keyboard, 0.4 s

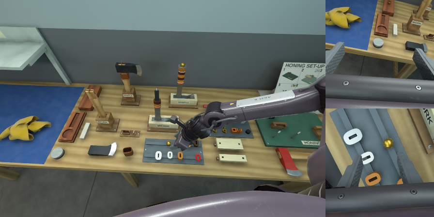R 57 654 311, -38 91 16, 40 1 92, 54. L -574 456 10, 4 42 91, 99 -10 1, 110. Base. Head -13 52. Camera 760, 0 79 62, 100 0 0

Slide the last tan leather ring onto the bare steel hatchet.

R> d21 f28 s28 q15 l1
